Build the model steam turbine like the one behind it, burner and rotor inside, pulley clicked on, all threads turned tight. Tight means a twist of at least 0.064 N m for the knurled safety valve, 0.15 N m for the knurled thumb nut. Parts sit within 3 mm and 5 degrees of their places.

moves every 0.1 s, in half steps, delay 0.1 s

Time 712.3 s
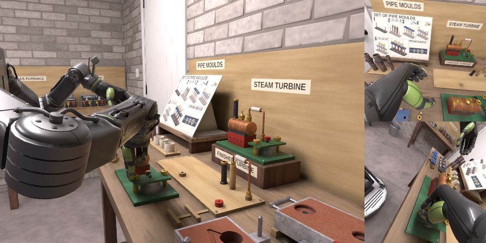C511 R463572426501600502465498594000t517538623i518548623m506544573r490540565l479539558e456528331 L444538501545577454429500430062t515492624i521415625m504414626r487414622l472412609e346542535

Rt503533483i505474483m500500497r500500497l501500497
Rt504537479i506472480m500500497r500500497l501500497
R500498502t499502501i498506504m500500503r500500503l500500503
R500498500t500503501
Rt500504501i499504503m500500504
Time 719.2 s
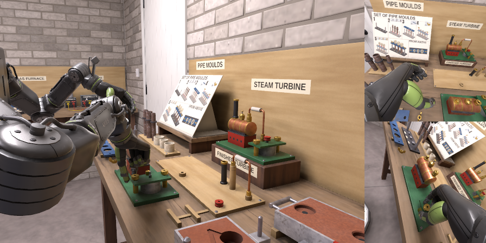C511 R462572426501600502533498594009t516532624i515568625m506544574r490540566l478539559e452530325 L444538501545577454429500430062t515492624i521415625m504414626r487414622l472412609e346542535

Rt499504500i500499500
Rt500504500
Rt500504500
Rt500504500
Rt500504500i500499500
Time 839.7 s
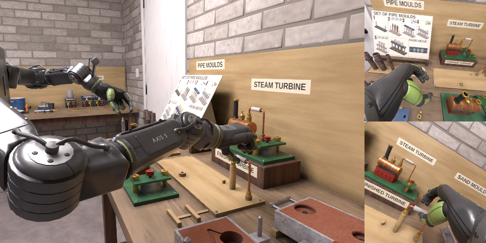C511 R539556423543580543574442534024t515527624i524566625m506567625r490540566l479539560e454537333 L444538501545577454429499429035t515478625i524428625m506428625r490460566l479461560e338507545

R498510500
hold
hold
Rt500503500i500497500m500497500
Rt500505500i500496500m500495500
Ri500496500
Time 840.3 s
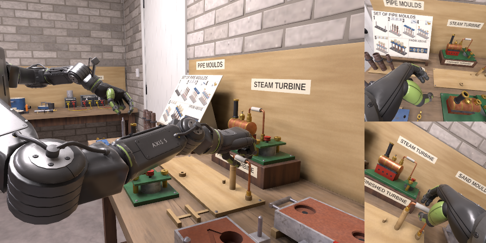C511 R539559423543579543574442534021t515528624i524565625m506565625r490540566l479539560e453538334 L444538501545577454429499429035t515478625i524428625m506428625r490460566l479461560e338507545

Rt500504500i500495500m500495500
Rt500504500i500496500m500495500
Rt500504500i500495500m500495500
Rt500501500i500499500m500499500
Rt501508497i499496498m500497498r500500498l500500498
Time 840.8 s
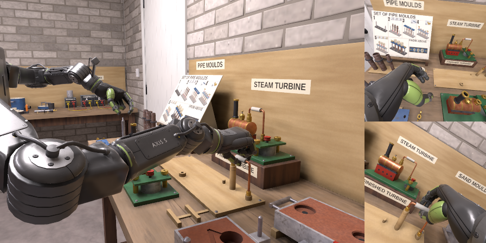C511 R539558423543579543574442534011t515533625i524559626m506559626r490540566l479539560e453538334 L444538501545577454429499429035t515478625i524428625m506428625r490460566l479461560e338507545

Rt501516494i498493497m500494496r500500497
Rt502520493i498491497m499491496r500500497l501500497
R498496500t502518493r500500497
R496480500i499491497r500500497l501501497
R496460498r500500497
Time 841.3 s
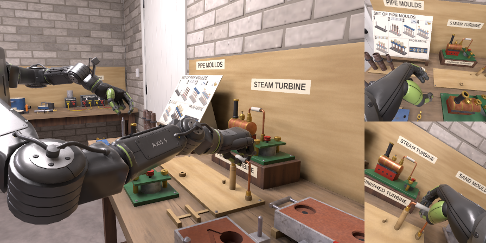C511 R539557423543579543574442534009t515535624i523559625m506558625r490540562l479539556e454537334 L444538501545577454429499429035t515478625i524428625m506428625r490460566l479461560e338507545

R496440498r500500497l500500498
R492426501t502517494m500491496r500500497l500500498
R465434508
R429454520r500501498l500501498
R406472525e489508487
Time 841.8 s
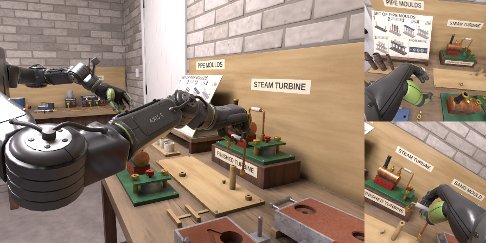C511 R534543424543580543574442534009t515535623i524559625m506558625r490540558l479540553e455532331 L444538501545577454429499429035t515478625i524428625m506428625r490460566l479461560e338506545

R402478527e491510491
R400486526r499501499l500501499e490516497
R400490526e493518505
R402492527e497518512
R402496529t501517494r500501499e498522518
